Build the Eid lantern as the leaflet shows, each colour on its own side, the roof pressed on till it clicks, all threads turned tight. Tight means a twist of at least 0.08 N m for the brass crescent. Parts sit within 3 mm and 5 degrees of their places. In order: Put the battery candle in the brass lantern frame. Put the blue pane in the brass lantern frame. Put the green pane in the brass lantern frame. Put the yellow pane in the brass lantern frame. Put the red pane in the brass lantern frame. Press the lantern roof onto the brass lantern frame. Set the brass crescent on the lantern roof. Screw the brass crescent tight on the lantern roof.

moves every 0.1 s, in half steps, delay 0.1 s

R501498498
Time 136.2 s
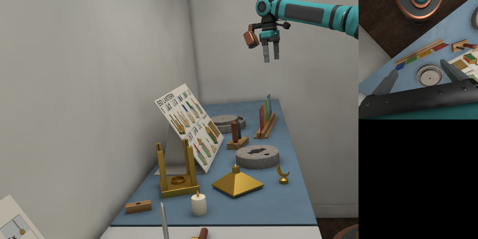C512 R600533650500600500443500418110

R494500484
R483504466500498500497
R468508434500494500500
R451512406500492500494
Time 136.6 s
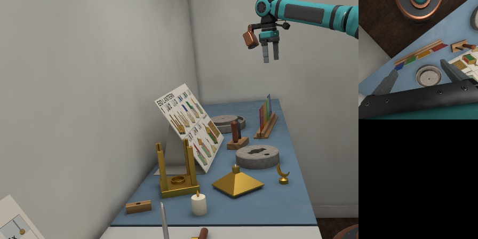C512 R598534648500600500443500418107

R438516385500490500500
R434520374500488500500
R430520371499488502500
R431520369499488502496
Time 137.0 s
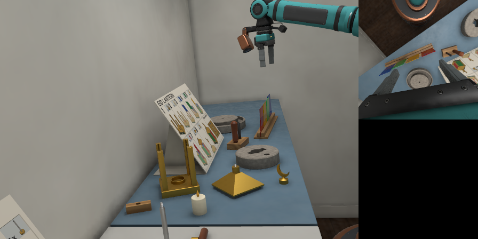C512 R589537630501600500448501415104

R431520369499490502500
R431520369499490502500
R431520369499488502500
R430520371498488501496
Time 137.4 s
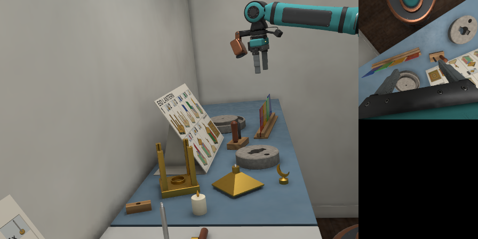C512 R578540610501600501453501412100

R431520369498488501500
R431520369498488501497
R431522369498488501500
R431522369499488502500
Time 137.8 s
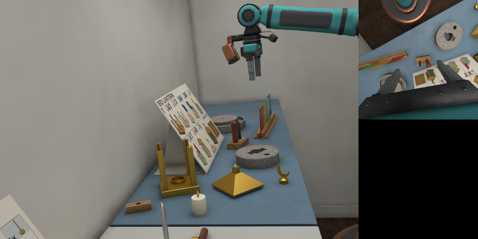C512 R568543592500600501458501409093

R430522371499490502500
R429520368498490501496
R431520369498490499500
R431520369498488499500
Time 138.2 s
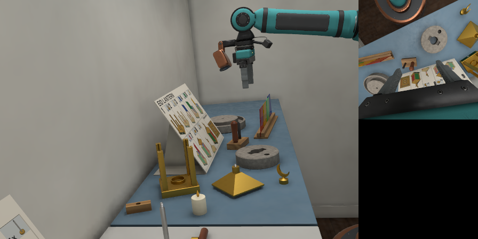C512 R556547570500600501464501407089

R430520371498488499500
R428520370498488501496
R428520370498488501500
R431522369498490501497
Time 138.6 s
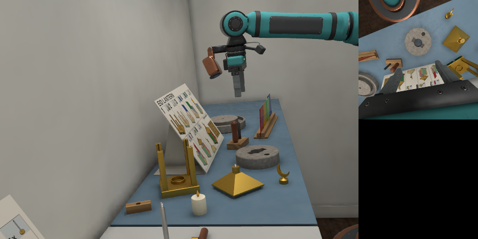C512 R545551549501600501470501405085

R431520369499490502500
R430520371499490502500
R430520371499488502500
R430520371498488501496
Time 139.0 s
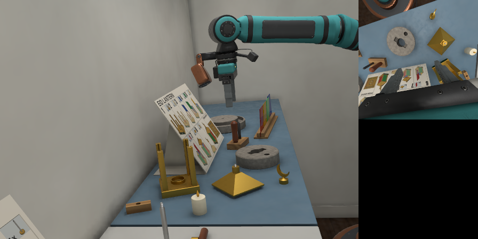C512 R535554531500600501475501403082

R430520371498488499500
R430520371498488499500
R430522371498488499500
R430522371498488501496
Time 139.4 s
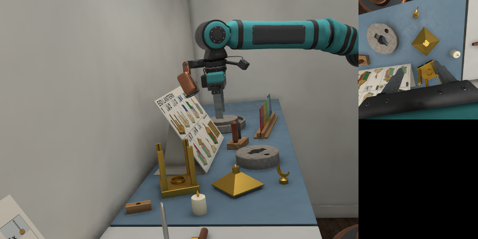C512 R522558508500600501482501402078

R432520371498490501500
R432520371499490502500
R434528374500490500500
R435538376500490500496
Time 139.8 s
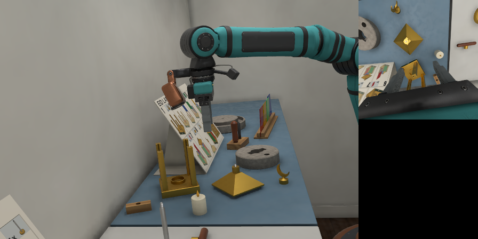C512 R511561488500600501488501401074

R442560389498490499500
R450582403498492501500
R463600428498494501500
R477606451
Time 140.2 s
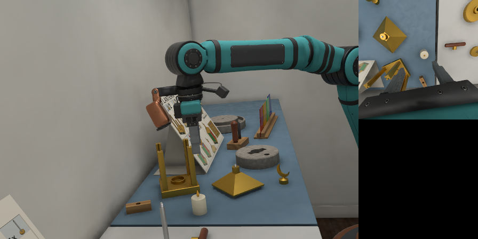C512 R502571471500600500493500400070

R489594474
R497574489500498500500
R501548496
hold
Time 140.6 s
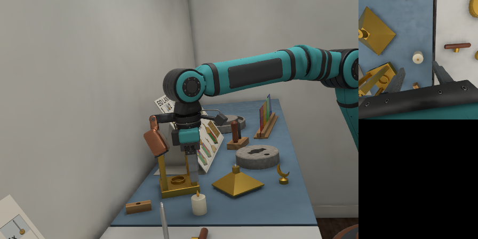C512 R499586466500600500495500400070

R502508501
hold
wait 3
R504494501
R506494502
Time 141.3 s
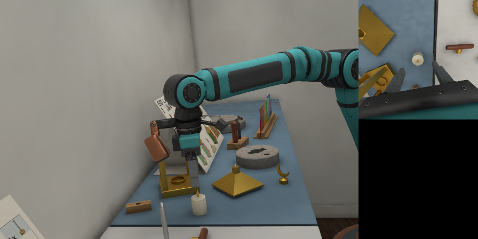C512 R499589466500600500495500400070

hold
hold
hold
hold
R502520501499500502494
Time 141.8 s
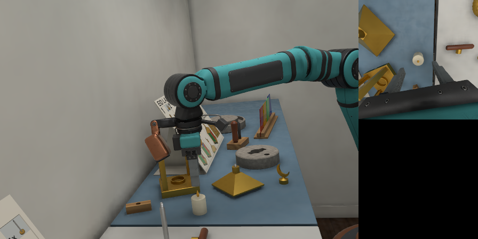C512 R499588466500600500495500400070

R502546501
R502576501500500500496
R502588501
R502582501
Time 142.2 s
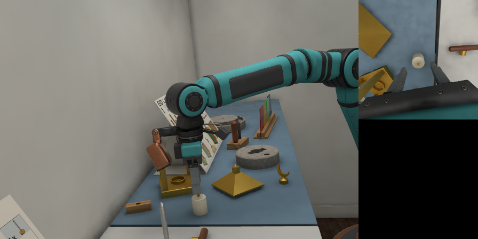C512 R499596466500600500495500400060

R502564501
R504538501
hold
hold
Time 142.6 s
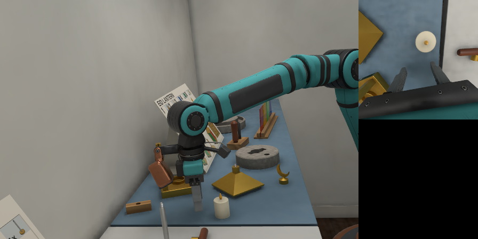C512 R499606466500600500495500400060

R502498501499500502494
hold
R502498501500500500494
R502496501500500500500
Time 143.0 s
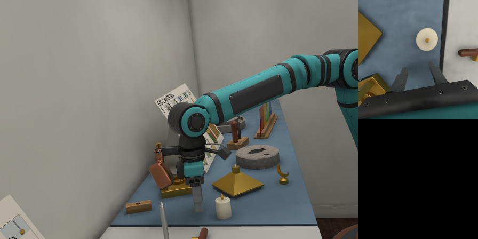C512 R499607466500600500495500400048

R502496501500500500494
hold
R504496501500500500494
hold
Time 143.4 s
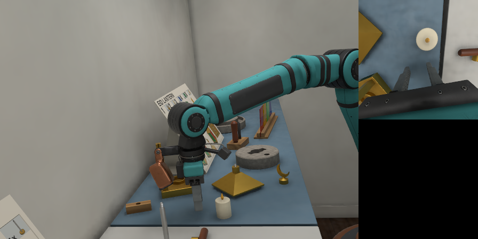C512 R499607466500600500495500400036

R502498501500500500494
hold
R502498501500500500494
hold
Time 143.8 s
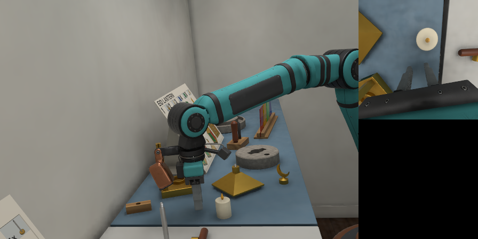C512 R499607466500600500495500400024

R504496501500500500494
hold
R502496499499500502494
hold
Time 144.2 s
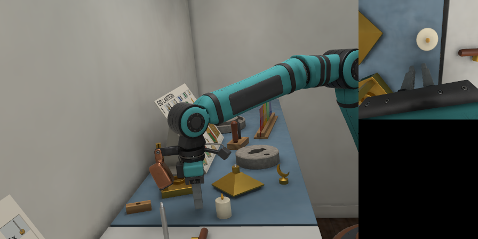C512 R499607466500600500495500400012

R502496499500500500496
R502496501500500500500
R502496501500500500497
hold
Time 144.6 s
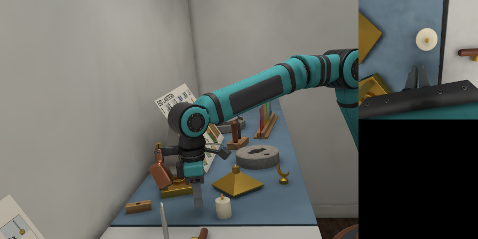C512 R499607466500600500495500400000

hold
hold
R514484494500500500514
R529468486500500500540
R549442475500500500540
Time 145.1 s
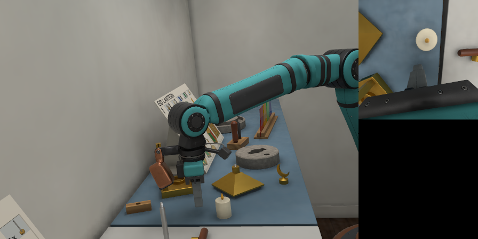C512 R499607466500600500495500400000

R564426467500500500540
R567420466
R562424468500500500509
R550440473
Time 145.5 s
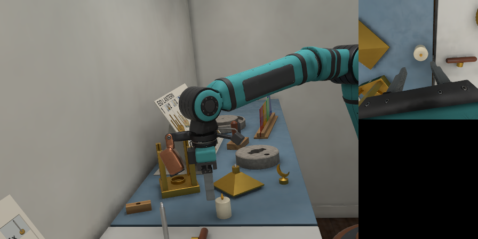C512 R509595461500600500495500400070

R537456480
R524472489
hold
hold
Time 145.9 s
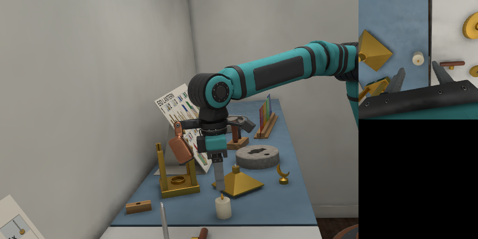C512 R514589458500600500495500400070

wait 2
R502520501500500500494
R502546501
R502574501
R502586501500500500496
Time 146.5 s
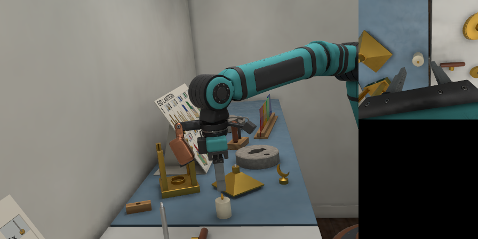C512 R514591458500600500495500400064

R504578501
R504562501
R504538501
hold
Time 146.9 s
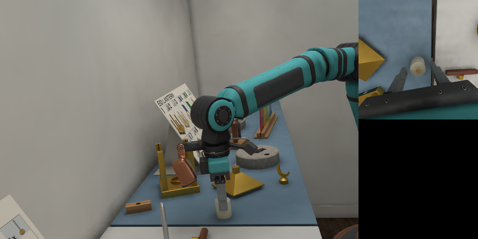C512 R514603458501600500495500400060

hold
R502498501499500502494
hold
R502496501500500500494
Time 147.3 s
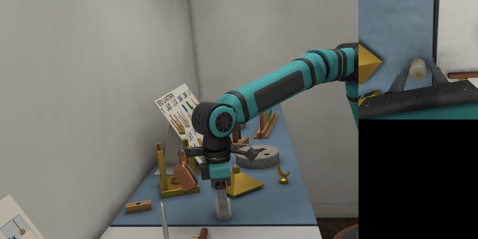C512 R515607458500600500495500400054

hold
R502498501500500500494
hold
R504498501499500502494
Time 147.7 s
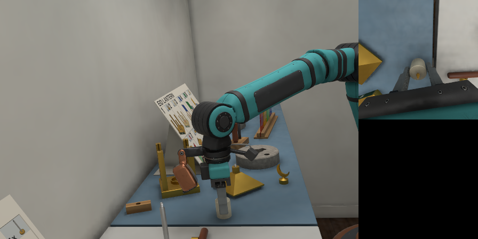C512 R514607458500600500495500400042

hold
R502496499500500500494
hold
R502496499500500500494
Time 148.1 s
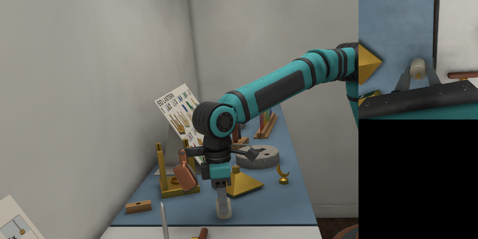C512 R515607458500600500495500400037

hold
hold
R502474501
R502448501
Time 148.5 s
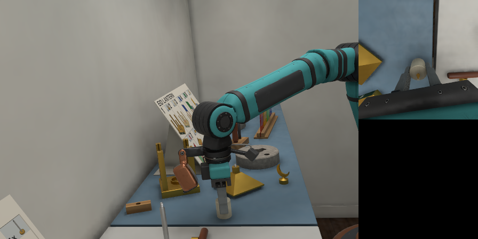C512 R515607458500600500495500400036

R502410501
R503382503
R500362506
R497356511500498500500
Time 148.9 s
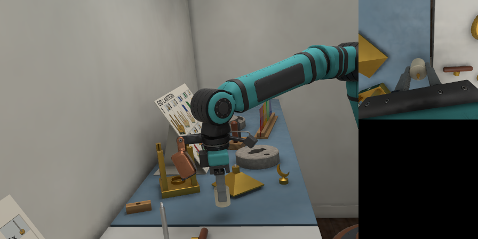C512 R514599458500600500495500400036

R488358528500496500500
R478368546
R464386571500494500500
R452408592501492498500
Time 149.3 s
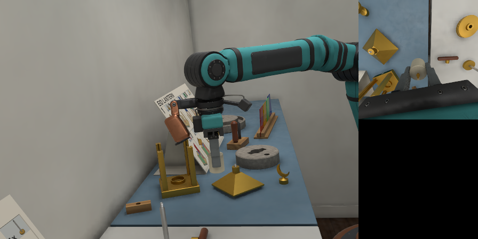C512 R513574461500600500497500400036

R442434610500490500500
R437458621500488500500
R433478626502488501500
R432490628502488501500
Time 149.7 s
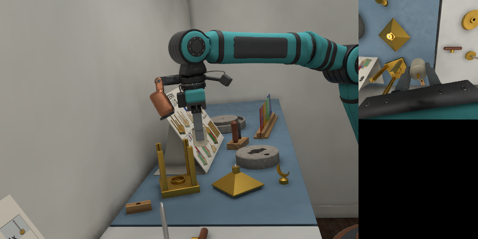C512 R504562476500600499501499400036

R430494627502488501500
R433498626500488500500
R441506614500488500500
R450520596502490501500
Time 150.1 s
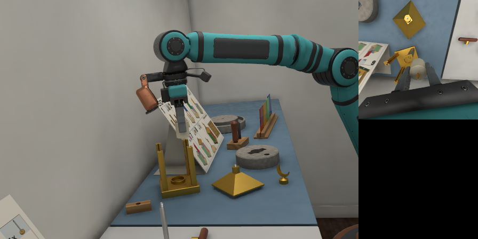C512 R493561496500600500508500400036

R468530566
R483532537501496502500
R495524515
R500514506
